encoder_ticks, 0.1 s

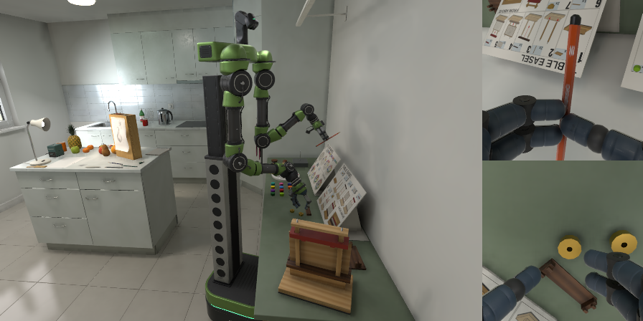R joints -50 -9 86 -47 -62 -87, 373 6 866, 14 10 -98, -91 40 -9, 38, tips 0 -28 145, 12 27 146, -12 27 147. L joints 25 -8 137 0 -95 -99, 468 301 1193, 58 -43 -69, 10 88 -47, 0, tips 0 7 128, 12 -7 130, -12 -7 130. Torso joints 829. Base. Camera 583 -1400 1618, -36 88 -32, 93 37 -3
1483,1945,3025,1516,1343,1063,38,0,-28,145,12,27,146,-12,27,147,2329,1955,3609,2050,970,925,0,0,7,128,12,-7,130,-12,-7,130,829,0,0,2048

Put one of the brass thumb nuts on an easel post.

1480,1950,3017,1522,1345,1058,38,0,-28,145,12,27,147,-12,27,147,2329,1954,3610,2051,970,925,0,0,-1,125,12,11,112,-12,11,112,829,0,0,2048
